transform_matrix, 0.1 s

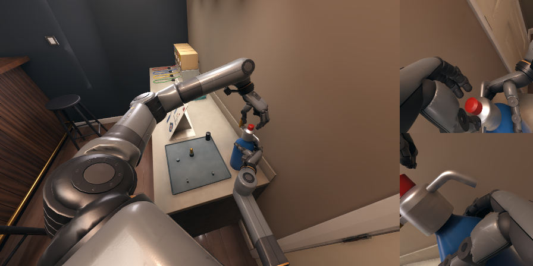R 610 112 177, 66 73 -20, 74 -67 1, 80, tips 28 -7 124, 27 85 125, 6 94 125, -17 93 121. L 607 122 317, -2 -5 -100, -3 100 -5, 42, tips 17 -17 123, 26 -76 125, 6 -76 124, -13 -40 66. Base. Head 36 44. Camera 112 46 691, 58 42 -70, 58 -81 0
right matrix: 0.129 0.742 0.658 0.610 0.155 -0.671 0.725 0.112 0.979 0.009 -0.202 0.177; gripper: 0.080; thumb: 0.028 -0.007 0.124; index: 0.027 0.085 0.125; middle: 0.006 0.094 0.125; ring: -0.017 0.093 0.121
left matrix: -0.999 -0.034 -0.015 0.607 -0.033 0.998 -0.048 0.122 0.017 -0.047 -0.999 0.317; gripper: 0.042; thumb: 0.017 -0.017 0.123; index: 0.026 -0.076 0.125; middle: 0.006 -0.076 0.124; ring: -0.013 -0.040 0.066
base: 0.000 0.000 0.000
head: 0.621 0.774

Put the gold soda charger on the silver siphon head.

right matrix: 0.151 0.741 0.654 0.612 0.162 -0.671 0.723 0.111 0.975 -0.003 -0.221 0.161; gripper: 0.066; thumb: 0.020 0.033 0.125; index: 0.025 0.058 0.121; middle: 0.006 0.079 0.123; ring: -0.016 0.086 0.121
left matrix: -0.999 -0.051 -0.015 0.600 -0.051 0.998 -0.048 0.149 0.017 -0.047 -0.999 0.338; gripper: 0.033; thumb: 0.017 -0.028 0.122; index: 0.026 -0.071 0.124; middle: 0.006 -0.071 0.123; ring: -0.013 -0.040 0.065
head: 0.620 0.774
